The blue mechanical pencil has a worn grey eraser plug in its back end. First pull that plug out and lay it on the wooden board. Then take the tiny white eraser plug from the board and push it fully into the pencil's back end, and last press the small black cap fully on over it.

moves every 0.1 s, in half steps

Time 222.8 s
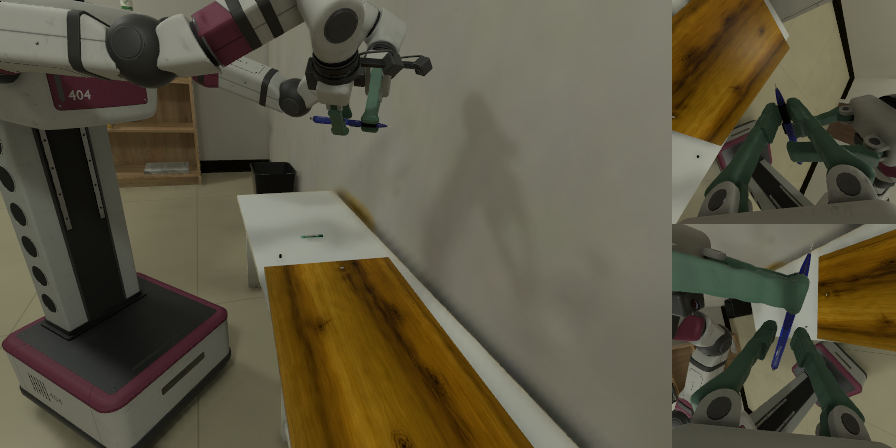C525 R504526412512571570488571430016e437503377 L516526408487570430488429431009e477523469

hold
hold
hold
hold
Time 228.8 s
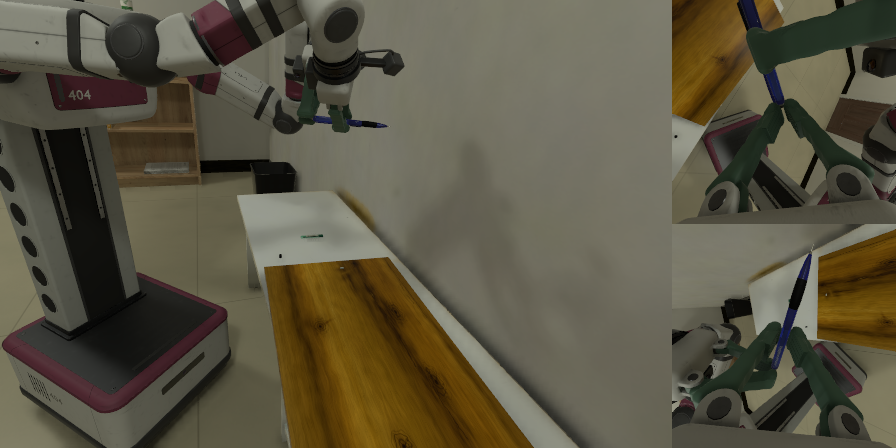C525 R504526411512571570488571430010e437503377 L487526412488571430487429430003e471536482

L490500501
L490500501
L492500503
L494500501
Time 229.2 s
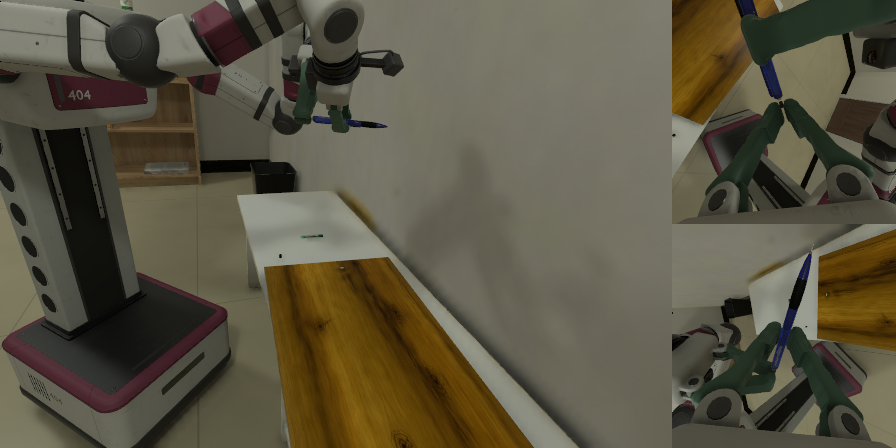C525 R504526412512571570488571430010e437503377 L485526413488571430487429431003e470536483

hold
L498500500
hold
hold
L493504507500496504500
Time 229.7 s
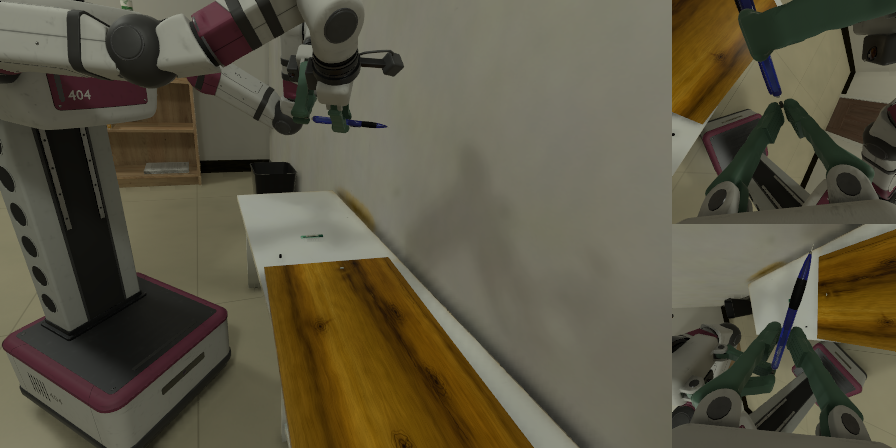C525 R504526412512571570488571430010e437503377 L485526413488571430487429431003e470537483

L488510519501488510500
L498528542500470524500
L512546563498452538500
L525556575499442548500
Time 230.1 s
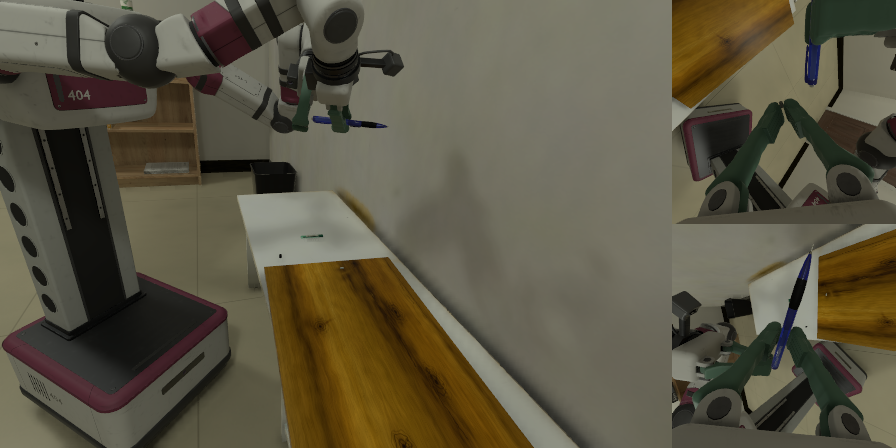C525 R504526411512571570488571431010e437503377 L485532421492569428516429431003e465538499

L531560573501436552500
L530562559501434552500
L528564541503434553500
L527568529505432553500
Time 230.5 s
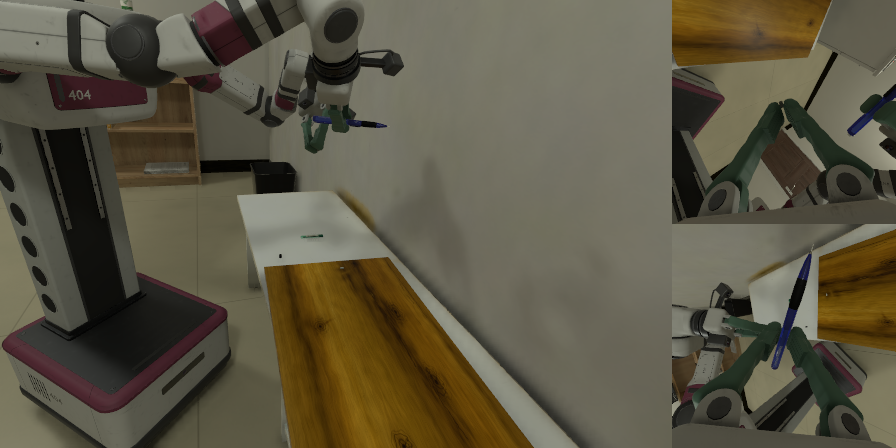C525 R504526412512571570488571430010e437503377 L491546435500567426572449454003e454539516

L526568523505430553500
L524568517507430553500
L523570508509430553500
L522572504511430553500
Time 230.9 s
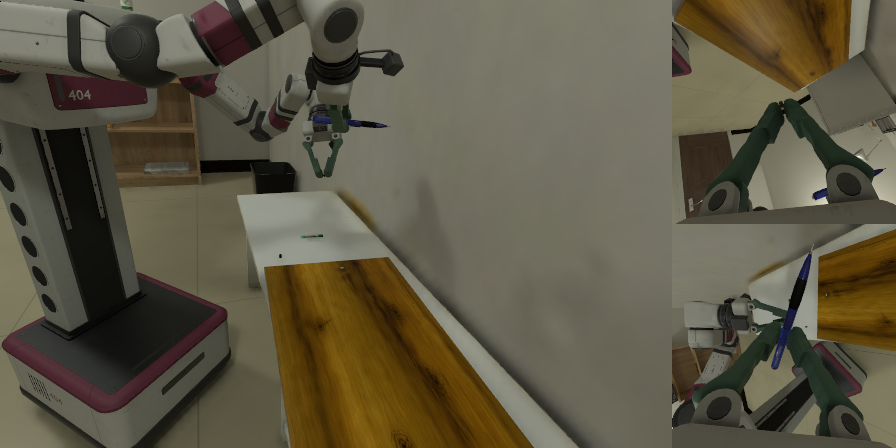C525 R504526412513571570488571430010e437503377 L497562438510573432599487500003e448550510

L520574500511430551500
L521574496513428548500
L521574494517426546500
L521576492519426546500
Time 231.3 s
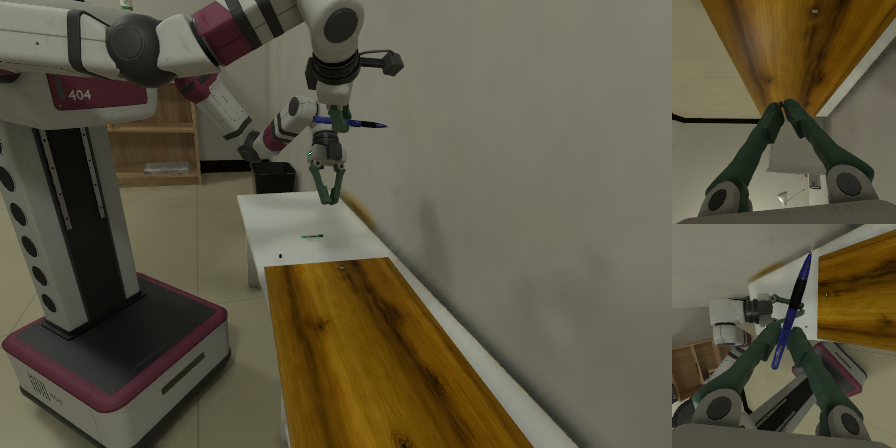C525 R504526412513571570488571430010e437503377 L502579438513583446582521553003e445561492

L519578488522426542500
L520582486526426539500
L520582486529424535500
L520582484531426529500
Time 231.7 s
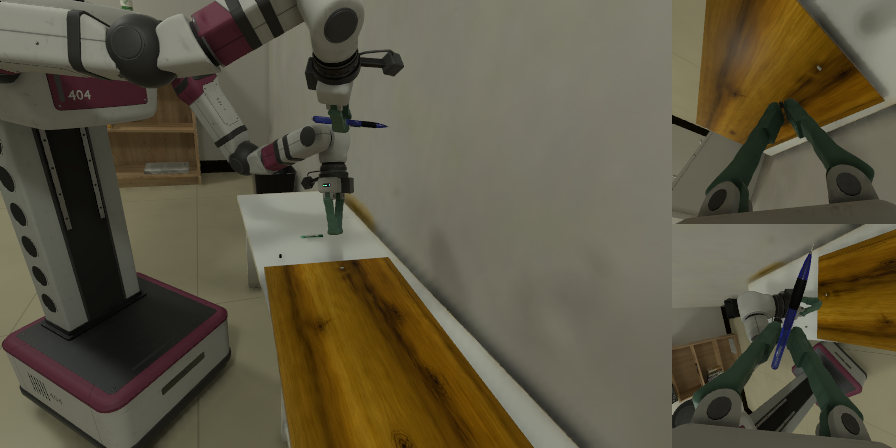C525 R504526412513571570488571430010e437503377 L506597436509595469531527591003e445563471

L520582482534428526500
L518576484530440519500
L515566487527454513500
L511558489521464508500
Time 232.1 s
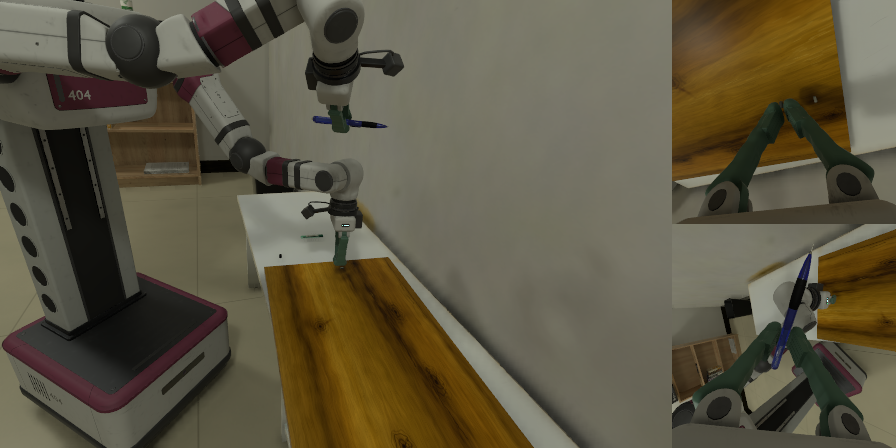C525 R504526411513571570488571430010e437503377 L510615433501600495483506598003e452555455

L507548493512480501500
L504536496504494498500
L502522498
L500510498
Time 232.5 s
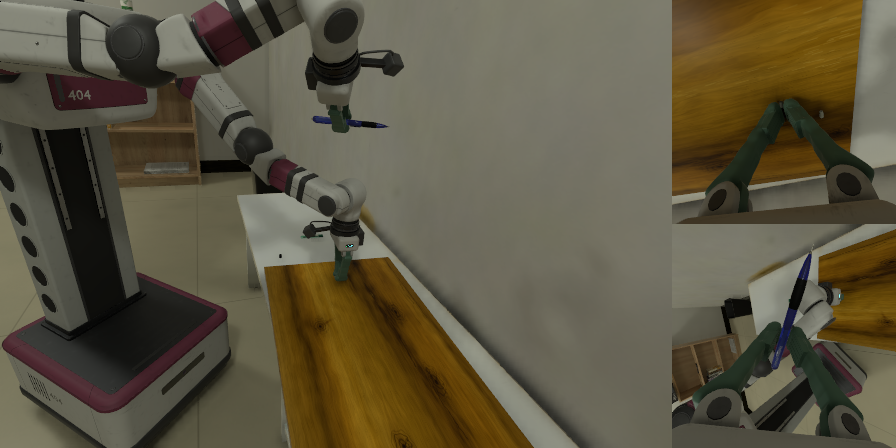C525 R504526412512571570488571430010e437503377 L511623432500600500473500596003e456549450

L500504498
hold
hold
L500504500500500500512
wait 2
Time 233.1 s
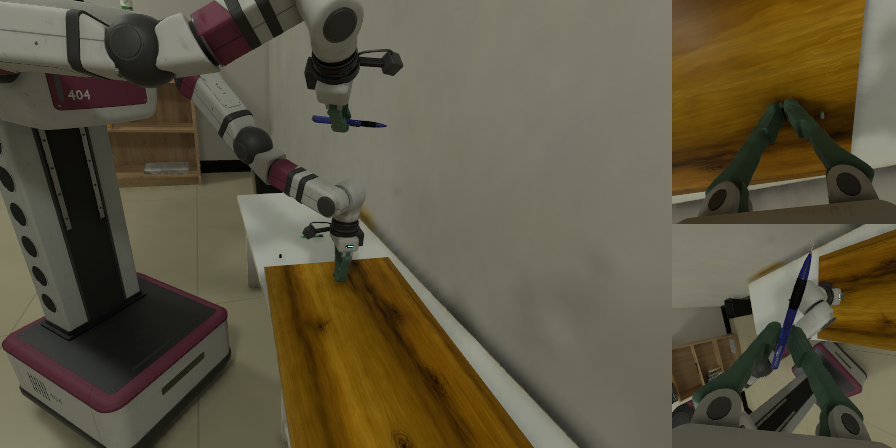C525 R504526412513571570488571430010e437503377 L511623432500600500473500596003e456549450

hold
hold
hold
hold
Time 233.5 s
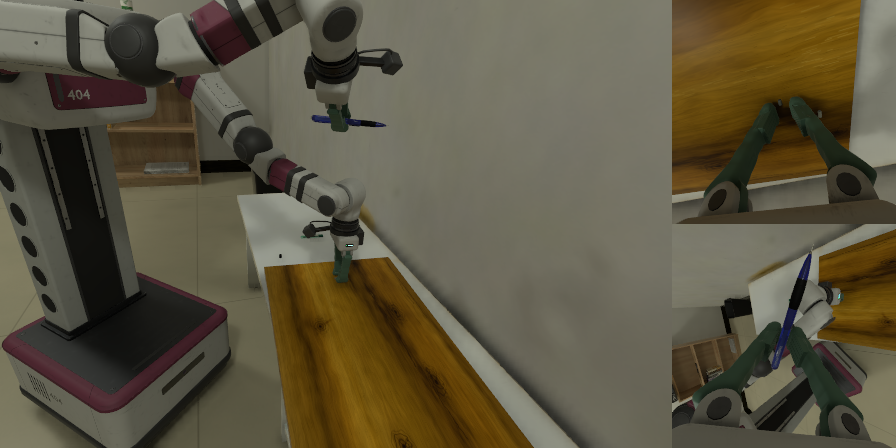C525 R504526412513571570488571430010e437503377 L511623433500600500473500596016e456549450

L498506496
L498506496
hold
hold
L500492502
